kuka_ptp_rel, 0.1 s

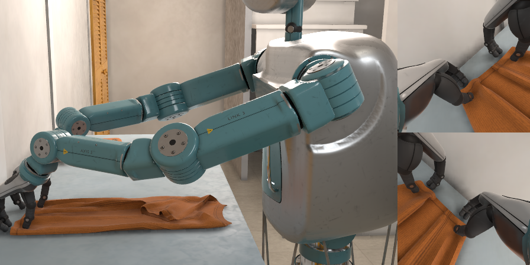R joints 80 9 -70 45 51 -49 33, 724 -73 797, 0 14 -99, 99 14 2, 27, tips 15 26 124, 21 67 125, 4 68 125. L joints 75 1 -48 41 34 -54 25, 726 57 797, -1 -14 -99, -99 14 -1, 27, tips 15 -26 124, 21 -68 125, 4 -68 125. Torso joints 221. Base. Camera 411 1158 1247, -8 -97 -22, -100 8 1

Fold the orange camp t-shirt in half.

R: GRIP(21.8)
R: SET_thumb({thumb_x 0.3, thumb_y 4.8, thumb_z -1.4})
R: SET_index({index_x 0.0, index_y -2.5, index_z -0.5})
R: SET_middle({middle_x 0.0, middle_y -1.0, middle_z -0.5})
L: PTP_REL {A1 -0.24, A2 0.41, A3 -0.01, A4 0.93, A5 -0.07, A6 -0.41, A7 0.26}
L: GRIP(24.6)
L: SET_thumb({thumb_x -0.8, thumb_y 2.6, thumb_z 1.7})
